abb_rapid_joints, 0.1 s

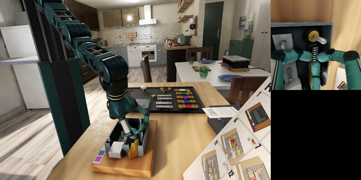R joints -4 54 22 9 -96 -17, 630 99 842, 31 34 -89, 90 19 38, 13, tips 0 -17 137, 11 7 137, -12 7 137. Torso joints 706. Base. Camera 1003 -149 1154, -79 52 -33, 57 82 -7
MoveAbsJ [-3.5,54.3,22.2,9.3,-96.3,-17.3], vmax, fine, tool0;
g_MoveTo 12.8;
Set_thumb [0.0,-17.0,137.0];
Set_index [11.4,6.6,137.3];
Set_middle [-12.0,6.9,136.8];
Set_torso [706.5];
Set_base [0.0,0.0,0.0];

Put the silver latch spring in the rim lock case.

MoveAbsJ [-3.5,54.3,22.1,9.3,-96.3,-17.3], vmax, fine, tool0;
g_MoveTo 20.7;
Set_thumb [0.0,-21.0,137.1];
Set_index [16.4,9.6,137.3];
Set_middle [-16.0,9.9,136.8];
